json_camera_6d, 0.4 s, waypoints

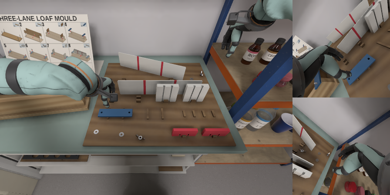R 273 -161 446, 0 65 76, 18 -75 64, 36, tips 12 15 104, 18 64 105, 3 64 105. L -131 2 472, 0 64 76, -8 76 -64, 48, tips 13 -9 104, 18 -69 105, 3 -69 105. Base. Head 0 40. Camera 468, 0 -65 -76
{"right": {"position": [0.273, -0.161, 0.446], "rotation": [-0.984, -0.134, 0.115, 0.176, -0.749, 0.639], "gripper": 0.036, "thumb": [0.012, 0.015, 0.104], "index": [0.018, 0.064, 0.105], "middle": [0.003, 0.064, 0.105]}, "left": {"position": [-0.131, 0.002, 0.472], "rotation": [0.996, 0.066, -0.051, -0.084, 0.762, -0.643], "gripper": 0.048, "thumb": [0.013, -0.009, 0.104], "index": [0.018, -0.069, 0.105], "middle": [0.003, -0.069, 0.105]}, "base": [0.000, 0.000, 0.000], "head": [0.000, 0.699]}

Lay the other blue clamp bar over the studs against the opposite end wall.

{"right": {"position": [0.273, -0.161, 0.446], "rotation": [-0.984, -0.133, 0.115, 0.176, -0.749, 0.639], "gripper": 0.036, "thumb": [0.012, 0.015, 0.104], "index": [0.018, 0.064, 0.105], "middle": [0.003, 0.064, 0.105]}, "left": {"position": [-0.124, 0.060, 0.530], "rotation": [1.000, 0.000, 0.006, 0.004, 0.763, -0.647], "gripper": 0.048, "thumb": [0.013, -0.009, 0.104], "index": [0.018, -0.070, 0.105], "middle": [0.003, -0.070, 0.105]}, "base": [0.000, 0.000, 0.000], "head": [-0.001, 0.699]}
